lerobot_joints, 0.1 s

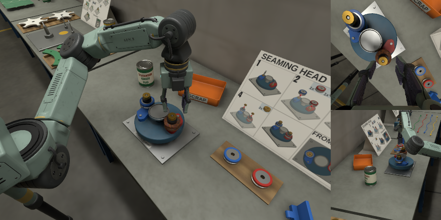R joints -43 109 63 108 -117 -108 56, 617 -112 182, 0 0 -100, 77 -64 0, 50. Torso joints 612. Base. Camera 300 -393 596, 49 50 -72, 70 -71 -2
{"j1.pos": -42.6, "j2.pos": 108.7, "j3.pos": 63.1, "j4.pos": 107.7, "j5.pos": -117.4, "j6.pos": -108.1, "j7.pos": 55.6, "grip.pos": 42, "t1.pos": 611.6, "forward.pos": 0.0, "left.pos": 0.0, "turn_left.pos": 0.0}

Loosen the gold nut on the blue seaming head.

{"j1.pos": -42.9, "j2.pos": 108.5, "j3.pos": 63.0, "j4.pos": 108.7, "j5.pos": -117.5, "j6.pos": -107.8, "j7.pos": 55.1, "grip.pos": 39, "t1.pos": 611.6, "forward.pos": -0.1, "left.pos": 0.0, "turn_left.pos": 0.0}
